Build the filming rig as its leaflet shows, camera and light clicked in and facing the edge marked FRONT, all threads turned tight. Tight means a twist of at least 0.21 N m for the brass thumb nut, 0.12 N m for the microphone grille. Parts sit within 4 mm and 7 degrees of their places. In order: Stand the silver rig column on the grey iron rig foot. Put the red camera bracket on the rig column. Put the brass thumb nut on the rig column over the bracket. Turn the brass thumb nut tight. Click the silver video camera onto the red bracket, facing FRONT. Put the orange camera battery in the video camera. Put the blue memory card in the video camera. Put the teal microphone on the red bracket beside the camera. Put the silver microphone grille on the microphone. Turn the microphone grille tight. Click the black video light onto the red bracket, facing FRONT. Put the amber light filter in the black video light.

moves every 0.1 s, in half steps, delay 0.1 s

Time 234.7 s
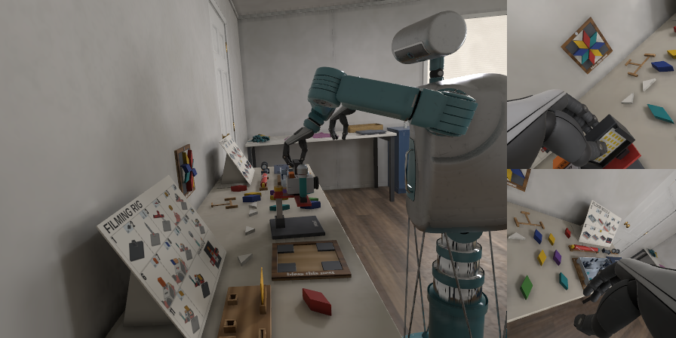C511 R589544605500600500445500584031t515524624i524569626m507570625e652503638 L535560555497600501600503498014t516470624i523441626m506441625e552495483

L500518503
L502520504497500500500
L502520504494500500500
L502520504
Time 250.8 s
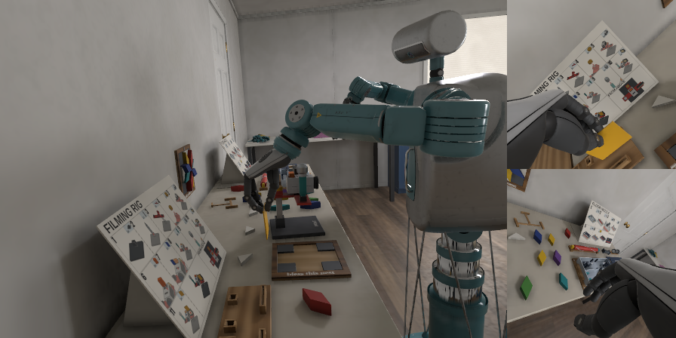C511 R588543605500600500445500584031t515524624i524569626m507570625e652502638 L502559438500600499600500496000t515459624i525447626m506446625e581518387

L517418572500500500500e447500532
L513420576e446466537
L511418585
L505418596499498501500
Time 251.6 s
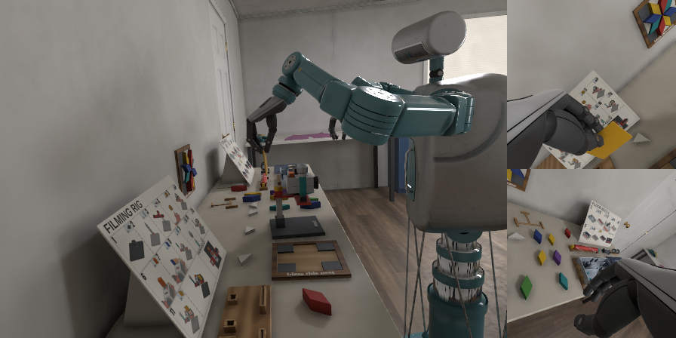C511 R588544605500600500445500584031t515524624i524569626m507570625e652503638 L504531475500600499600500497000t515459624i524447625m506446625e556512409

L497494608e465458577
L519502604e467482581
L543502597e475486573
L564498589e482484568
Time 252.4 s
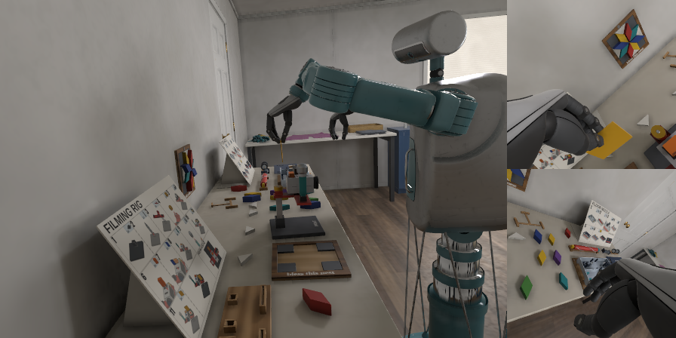C511 R589544605500600500445500584031t515524624i524569626m507570625e652503638 L520531513497600498600503497000t515459624i524447625m506446625e546497441

L550514598e509468600
L542516601e511486604
L535516602500500500500e514500604
L532522603e521506606
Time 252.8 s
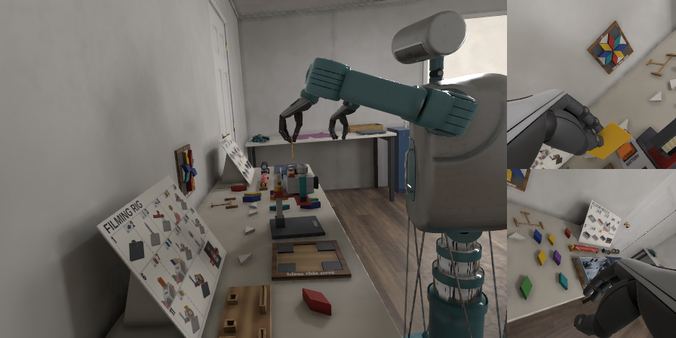C511 R588544605500600500445500584031t515524624i524569626m507570625e652503638 L532534537497600498600503498000t515459624i524447625m506446625e547491462

L531526601
L525532581
L514542549
L505538521
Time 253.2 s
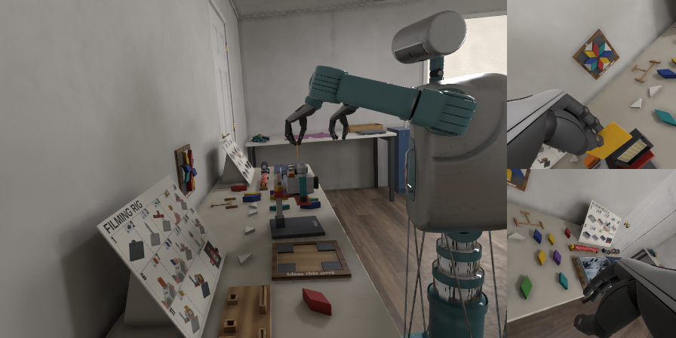C511 R589544605500600500445500584031t515524624i524569626m507570625e652503638 L538540556497600497600503499000t515459624i524447625m506446625e552493483

L502520504
L500504500
hold
hold
hold
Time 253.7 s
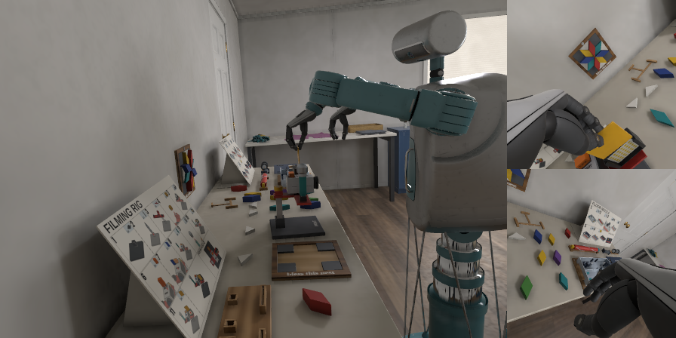C511 R589544605500600500445500584031t515524624i524569626m507570625e652503638 L538544557497600498600503498000t515459624i524447625m506446625e553496485

L501500499499498501500
L503500500499494501500
L503498500499492501500
L503498500499494501500
L503500500
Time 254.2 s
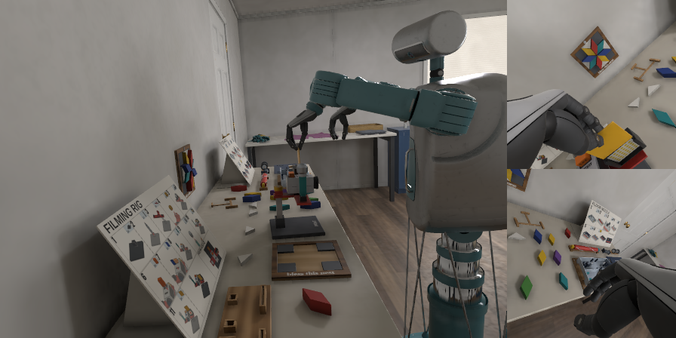C511 R589544605500600500445500584031t515524624i524569626m507570625e652503638 L538544557496600497600504502000t515459624i524447625m506446625e553496487

L501500499500498500500
hold
hold
L500506500
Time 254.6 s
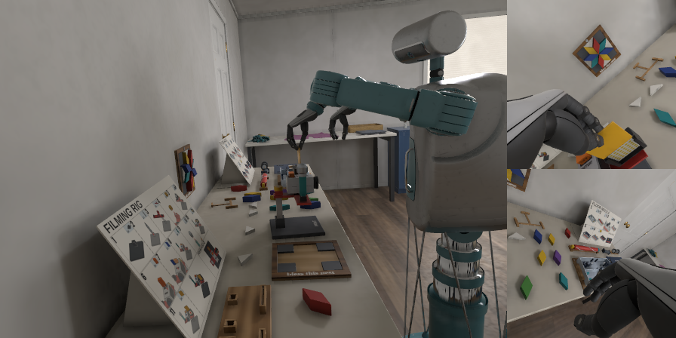C511 R588544605500600500445500584031t515524624i524569626m507570625e652503638 L539544557496600497600504504000t515459624i524447625m506446625e553496487

L500512500499500499500t503488495m500504498
L497514500
L497510500
L497512500
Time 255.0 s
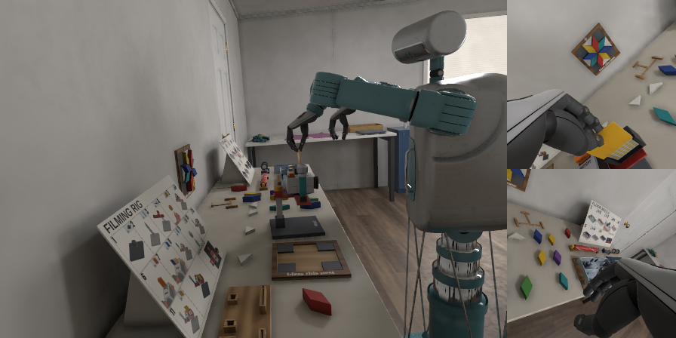C511 R588544605500600500445500584031t515524624i524569626m507570625e652503638 L538546557497600496600503504000t516459624i524447626m506445625e553497487

L499514499
L499510499
hold
hold
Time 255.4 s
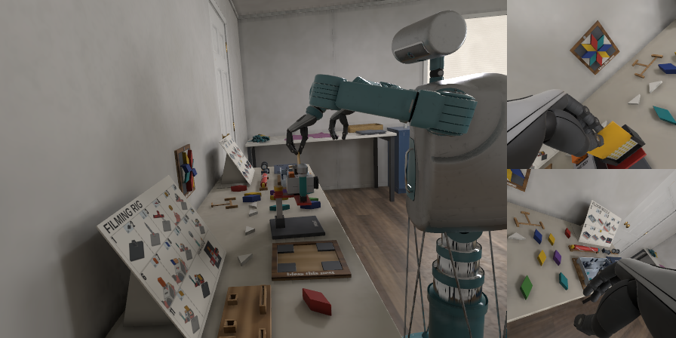C511 R588544605500600500445500584031t515524624i524569626m507570625e652503638 L538548557497600496600503504000t516459624i524447625m507445625e553499487

hold
hold
L504514501497500500500
L506528500
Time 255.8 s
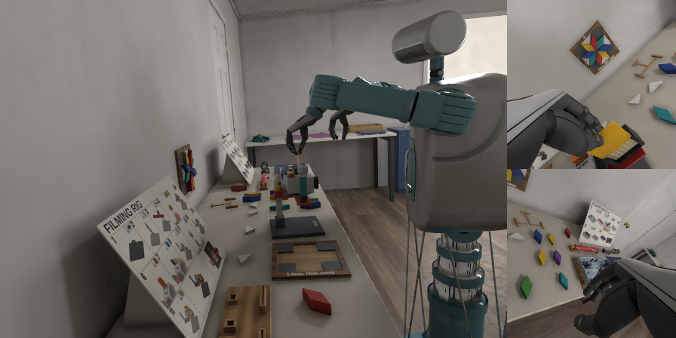C511 R588544605500600500445500584031t515524624i524569626m507570625e652503638 L538548557497600496600503504000t516459624i524447625m507445625e553499487

L504536498e499512504
L501536499e497512500
L500534500e499512504
L499534499e497516503
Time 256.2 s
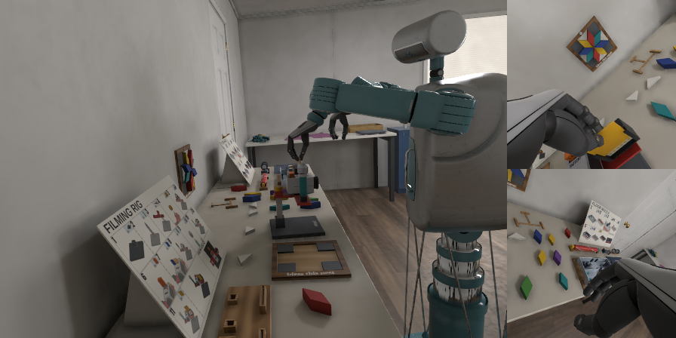C511 R588544605500600500445500584031t515524624i524569626m507570625e652503638 L539555557497600495600504504000t516459624i524447626m507446625e553501488

L499524499
L499512499
hold
hold
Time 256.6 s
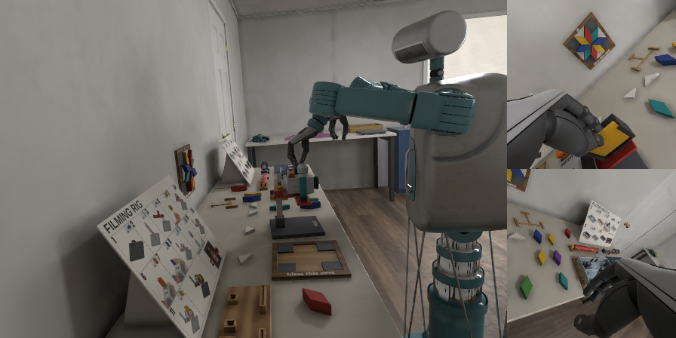C511 R589544605500600500445500584031t515524624i524569626m507570625e652502638 L538560557497600495600504504000t516459624i524447625m507446625e552503488

Lt502491497i498505498
L501500499t501497499i499501499m500501499
Lt500501500i500499500m500499500
L500500500t500501500i500499500m500498500
L500488500t500502500i500498500m500498500
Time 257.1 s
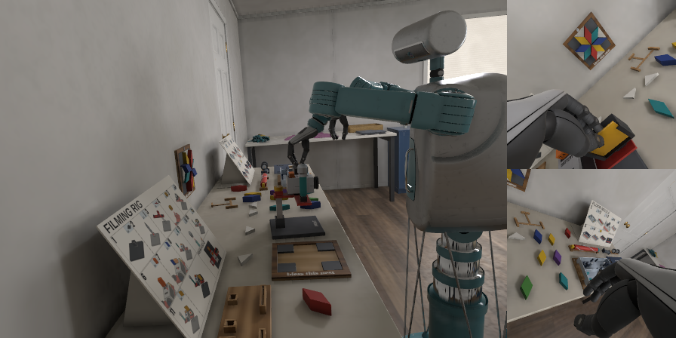C511 R588544605500600500445500584031t515524624i524569626m507570625e652503638 L539560557497600495600504504000t516460624i524446625m507445625e552503488

L500476500t500502500i500497500m500497500
L501468501t500505500i500493500m500495500
L500470503t500506500i500493500m500495500
L500480503t500505500
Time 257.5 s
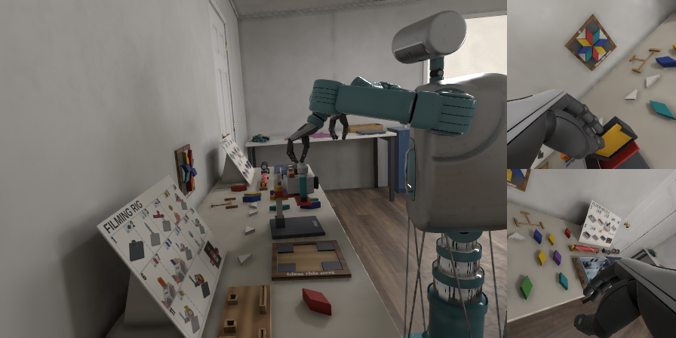C511 R588544605500600500445500584031t515524624i524569626m507570625e652503638 L539556557497600495600503504006t515463624i524443625m507441625e553501488

hold
hold
Lt500501500
L501498499
L510486496
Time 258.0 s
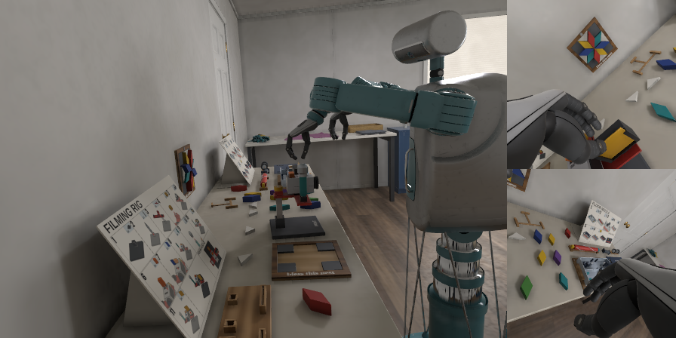C511 R588544605500600500445500584031t515524624i524569626m507570625e652503638 L539553557497600495600503504016t515468624i524438625m507438625e553500488

L520468491503500497500
Re499500499 L529452487506500497500e502464483
L534442485506500497500e508448480
L532446487506500497500e511450486
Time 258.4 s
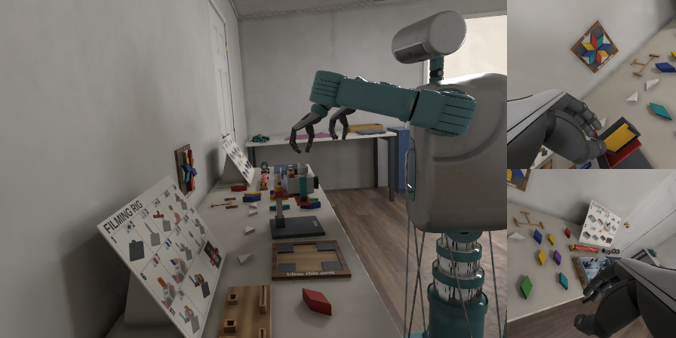C511 R588544605500600500445500584031t515524624i524569626m507570625e652503638 L543545555498600497600502504016t515468624i524438625m507438625e553496486

L525458491504500496500
L514478494
hold
hold
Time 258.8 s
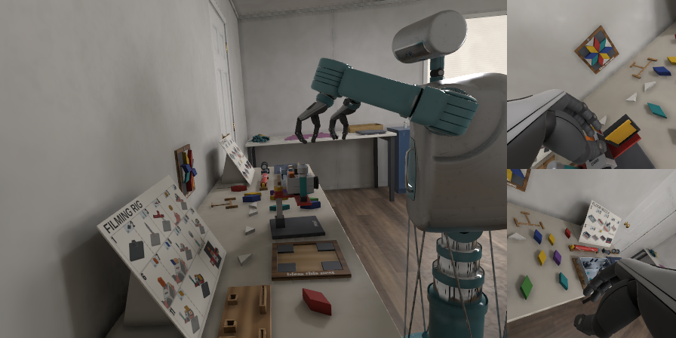C511 R589544605500600500445500584031t515524624i524569626m507570625e652502638 L548538553500600500600500504016t515468624i524438625m507438625e554489483

hold
hold
hold
hold
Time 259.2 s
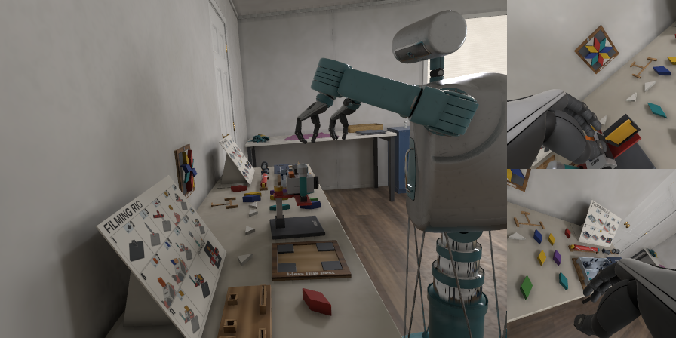C511 R589544605500600500445500584031t515524624i524569626m507570625e652502638 L548538553500600500600500504016t515468624i524438625m507438625e554489483

hold
hold
hold
hold
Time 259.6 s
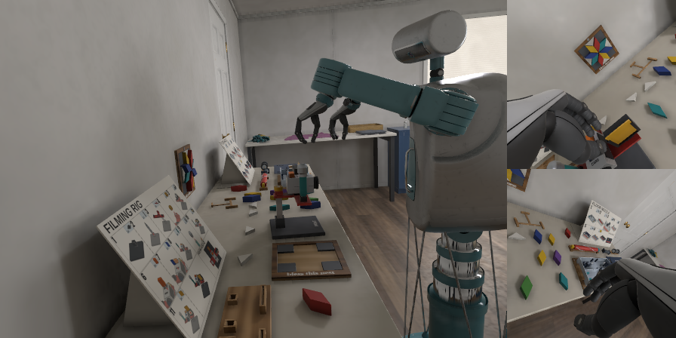C511 R589544605500600500445500584031t515524624i524569626m507570625e652502638 L548538553500600500600500504016t515468624i524438625m507438625e554489483

done
